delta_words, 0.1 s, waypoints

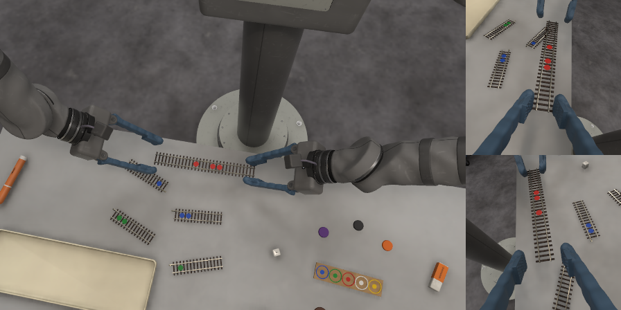R -175 740 218, 69 72 -10, -15 0 -99, 52. L 51 753 184, -76 64 11, 14 0 99, 29. Camera 838, 1 96 28, 100 -1 0

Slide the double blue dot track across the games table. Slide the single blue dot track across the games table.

R left 30 up 16 away 4 tipaway 0 L right 30 near 10 ccw 7 tipright 1 close 29
